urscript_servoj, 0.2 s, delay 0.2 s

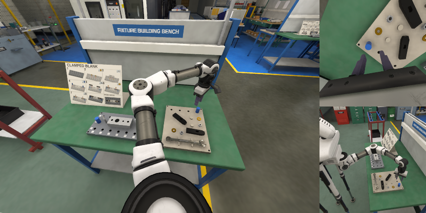R joints -27 100 88 85 -100 -93 66, 788 -161 100, -1 0 -100, -82 57 0, 40. Torso joints 635. Base. Head 8 44. Camera 251 11 550, 71 10 -70, 14 -99 0
servoj([-0.4654, 1.7447, 1.5332, 1.4804, -1.7456, -1.6259, 1.1594])
rq_move(162)
set_torso([0.635])
set_base([0.000, 0.000, 0.0000])
set_head([0.1394, 0.7703])

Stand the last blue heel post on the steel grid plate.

servoj([-0.4277, 1.6866, 1.5673, 1.4660, -1.6875, -1.5839, 1.1427])
set_base([0.000, 0.000, 0.0001])
